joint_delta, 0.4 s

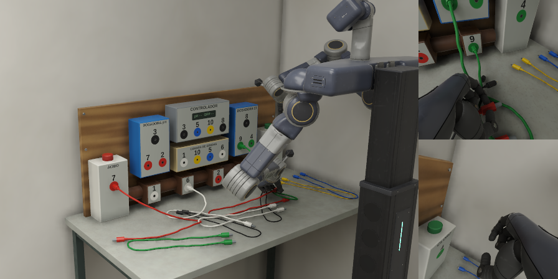R joints 12 112 -112 92 77 -115 158, 506 -183 319, 30 -29 -91, 8 -94 33, 13, tips 17 27 106, 17 67 107, 6 43 74, -10 40 66, -21 39 59. L joints 47 35 -113 95 2 -40 90, 416 -55 30, -3 -56 -83, -100 5 0, 4, tips 18 -33 107, 18 -59 109, 6 -45 63, -10 -43 56, -22 -42 51. Torso joints 644. Base. Camera -933 1378 769, 75 -60 -26, -62 -78 1

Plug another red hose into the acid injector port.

R500499500500500500501501t500500500i500500500m500500501r500500499l500500500 L564571475637548417507496t501480487i504519488m500500500r500500500l501501501 B500500500
